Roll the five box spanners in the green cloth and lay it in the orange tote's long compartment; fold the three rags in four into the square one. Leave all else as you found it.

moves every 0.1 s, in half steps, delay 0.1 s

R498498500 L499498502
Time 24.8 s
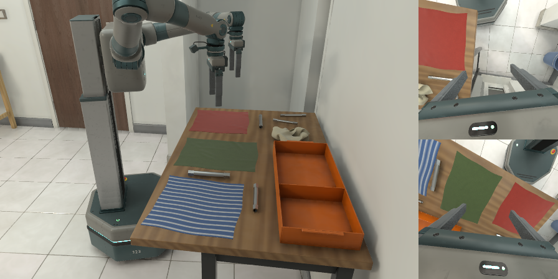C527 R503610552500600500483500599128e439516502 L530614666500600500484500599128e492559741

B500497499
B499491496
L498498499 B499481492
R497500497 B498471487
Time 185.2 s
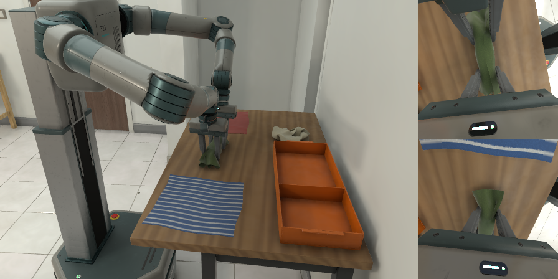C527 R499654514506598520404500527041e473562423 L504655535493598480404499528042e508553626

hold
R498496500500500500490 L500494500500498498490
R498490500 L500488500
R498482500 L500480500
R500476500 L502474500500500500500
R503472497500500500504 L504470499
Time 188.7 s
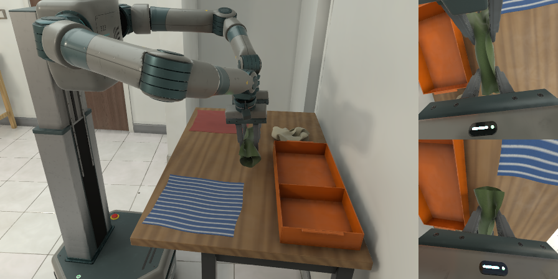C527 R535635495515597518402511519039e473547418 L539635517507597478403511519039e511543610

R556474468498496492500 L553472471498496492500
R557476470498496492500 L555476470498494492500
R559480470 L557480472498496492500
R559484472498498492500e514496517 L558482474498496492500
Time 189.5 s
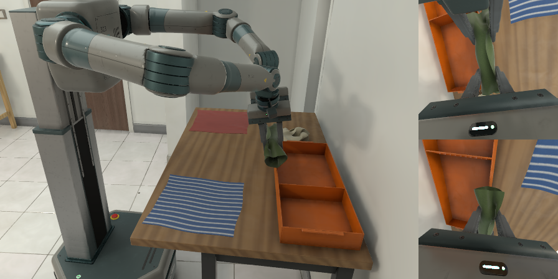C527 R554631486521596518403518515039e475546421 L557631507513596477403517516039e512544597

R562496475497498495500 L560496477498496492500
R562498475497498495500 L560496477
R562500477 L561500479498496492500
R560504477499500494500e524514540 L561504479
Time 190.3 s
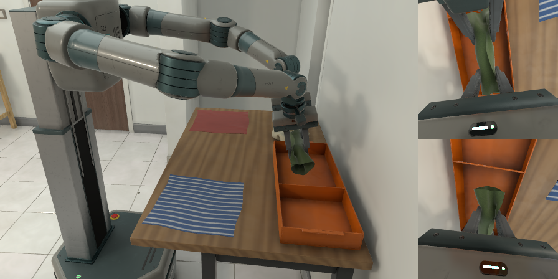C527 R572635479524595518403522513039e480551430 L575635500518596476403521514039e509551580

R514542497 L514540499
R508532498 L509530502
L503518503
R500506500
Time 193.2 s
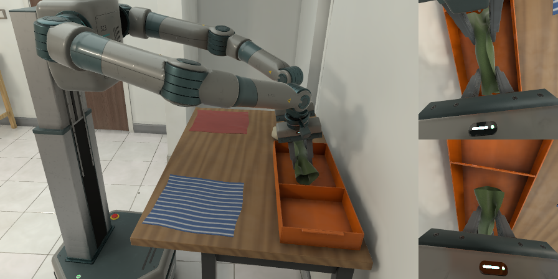C527 R575642478524595518403522513039e481555433 L578642500518595476403522513039e507556576

hold
hold
hold
hold
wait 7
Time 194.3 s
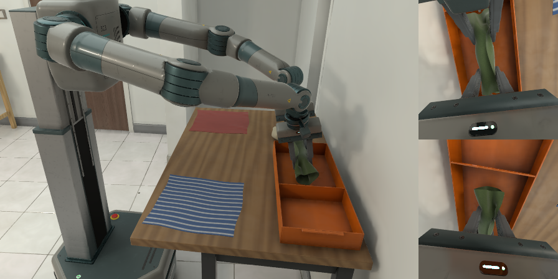C527 R575642478524595518403522513039e481555433 L578642500518595476403522513039e507556576

L497496503
R498502500 L497500503
R498506500 L497506503
R499510502 L499510504
R499512502 L499510504
R497512503 L497510505
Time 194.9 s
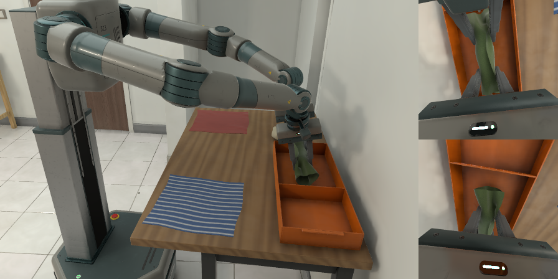C527 R575643478524595518403522513039e482556434 L578643499518595476403522513039e507557575

R496512501 L497510503
R496512501 L497510503
R496512501 L497510503
R496512501 L497510505
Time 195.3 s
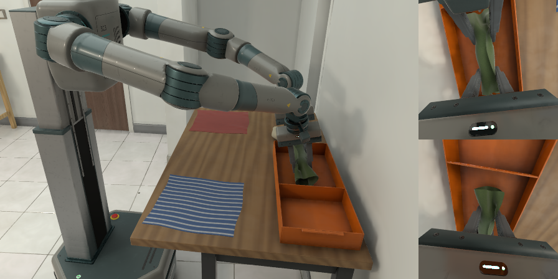C527 R575645478525595518403522513039e482558434 L578646499518595476403522514039e506559574

R496512501 L497512505
R496512501 L497512505
R496512501 L497512503
R496512501 L497510503
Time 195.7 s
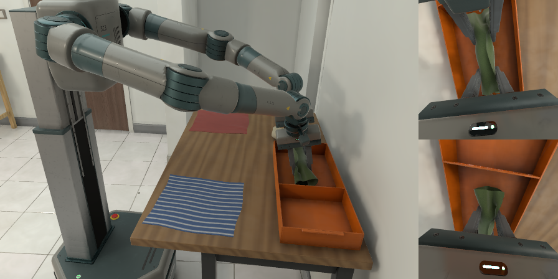C527 R575648478525595518403522513039e482560435 L578648500518595476403522514039e505561573

R496512501 L497510503
R497512503 L497510505
R499512502 L497510505
R499512502 L499510504
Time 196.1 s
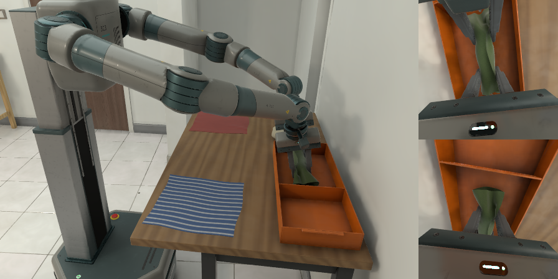C527 R575650478524595518403522513039e482561436 L578651499518595476403522514039e505562572

R500510502 L499508504
R498506500e506504515
L497500503
hold
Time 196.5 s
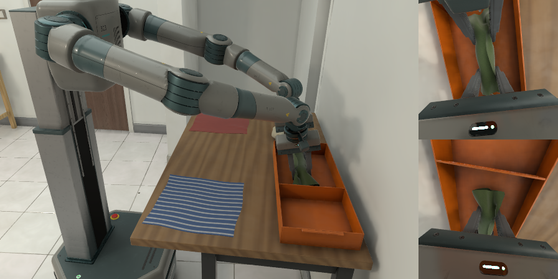C527 R575652478525595518403522513039e482562437 L578653500518595476403522514039e504564571

hold
hold
hold
L497496503500498500509
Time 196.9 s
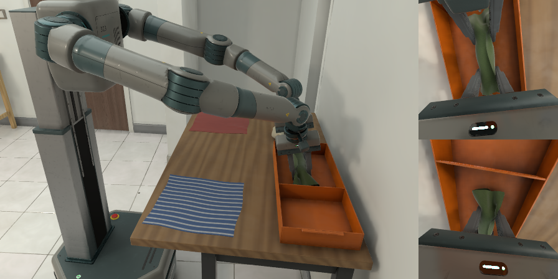C527 R575652478525595517403522513039e482562437 L578653499518595476403522514039e504564571

hold
R498498500500500500510 L497498503502498500510
R499502502500500500508 L497500503502500500505
hold
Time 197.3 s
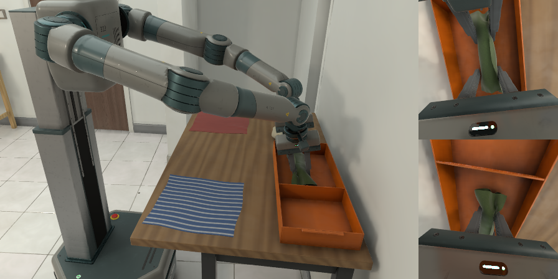C527 R575652478524595517403522513048e482562437 L579653500519595476403522513050e504564569

hold
R499498502500500498506 L497498503500500500506
R500498502
R499500502 L497498503
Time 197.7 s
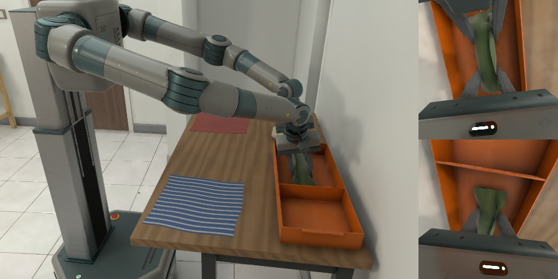C527 R575652478525595517404522514050e482562437 L579653499518596477403522513050e503564568

R499500502500500500500
L497498503
hold
hold
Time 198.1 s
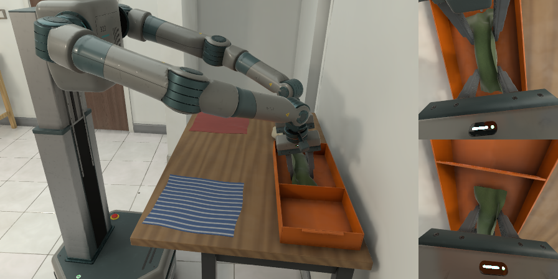C527 R575652478524595517403522513051e482562437 L579653499518596477403522513050e503564568

hold
hold
hold
hold
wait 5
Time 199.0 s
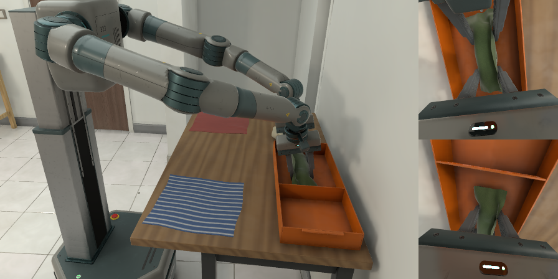C527 R575652478524595517403522513051e482562437 L579653499518596477403522513050e503564568

hold
hold
hold
hold
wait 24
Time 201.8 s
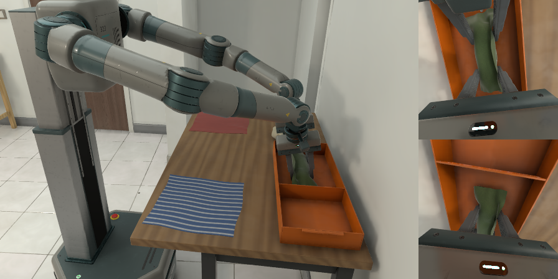C527 R575652478524595517403522513051e482562437 L579653499518596477403522513050e503564568

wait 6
R499500502500500500507 L497498503498500499507
hold
R499502502 L497500503
hold
